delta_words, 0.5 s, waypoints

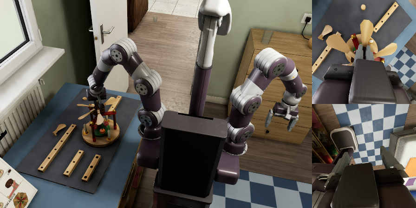R 633 868 897, 0 100 0, 98 0 -21, 94. L -275 944 1110, -12 91 41, 97 2 25, 11. Base. Camera 1166, 3 65 76, 100 -5 0

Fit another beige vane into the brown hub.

R down 1 near 1 L right 1 down 3 near 1 tipaway 0 close 11 B500500500
